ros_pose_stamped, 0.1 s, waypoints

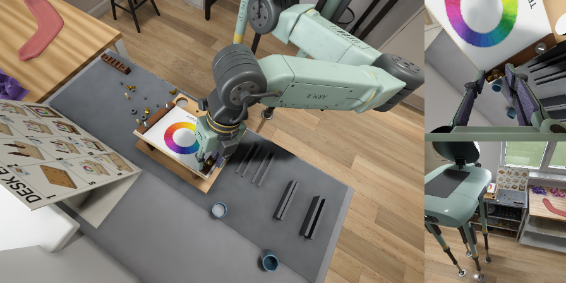R 686 102 916, 26 1 -97, -83 51 -22, 37. Base. Camera 807 169 1375, -34 -18 -92, -57 82 5
pose: {position: {x: 0.6863, y: 0.1025, z: 0.9159}, orientation: {x: -0.490, y: 0.862, z: -0.058, w: 0.117}}
gripper: {position: 0.0371}
base: {forward: 0.0000, left: 0.0000, turn_left: 0.000}

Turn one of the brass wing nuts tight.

pose: {position: {x: 0.6864, y: 0.1037, z: 0.9157}, orientation: {x: -0.739, y: 0.661, z: -0.095, w: 0.091}}
